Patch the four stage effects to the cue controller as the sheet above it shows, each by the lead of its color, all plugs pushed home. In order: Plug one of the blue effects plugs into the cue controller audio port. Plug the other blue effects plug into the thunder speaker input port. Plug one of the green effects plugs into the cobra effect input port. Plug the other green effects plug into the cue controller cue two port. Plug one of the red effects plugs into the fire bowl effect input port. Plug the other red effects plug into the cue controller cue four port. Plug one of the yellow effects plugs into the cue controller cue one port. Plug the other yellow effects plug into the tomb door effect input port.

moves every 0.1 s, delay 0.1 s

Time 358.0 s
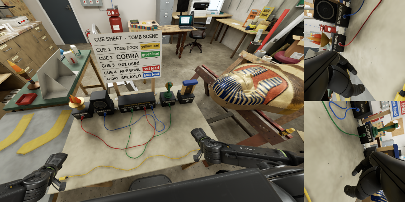C550 R570652306543589518463499593015t513520604i513559605m505537562r491534555l482533550e623577255 L384652273449586499496496400014t513479605i513441605m505464562r492466555l482467550e370553220

R536512478499516499500 L504509471503484498500
R528512483499511499500 L503510477502489499500
R518509489 L502508484501494499500
hold
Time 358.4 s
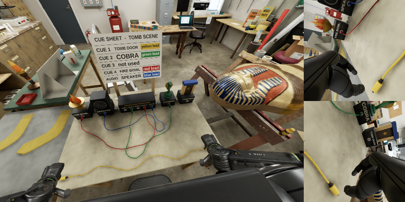C550 R581655299545589510480499598015t513520604i513559605m505537562r491534555l482533550e625571254 L386655264453588493514500401014t513479605i513441605m505464562r492466555l482467550e371556219

hold
hold
R501501499500500500500
hold
R500500499
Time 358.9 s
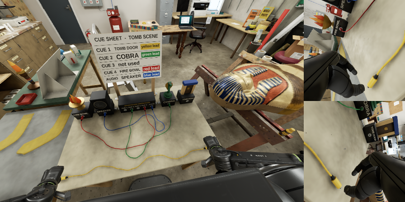C550 R584657297546589508484500599015t513520604i513559605m505537562r491534555l482533550e625570254 L386656261453588492518500402014t513479605i513441605m505464562r492466555l482467550e371557219

hold
hold
hold
R499500500 L499500500
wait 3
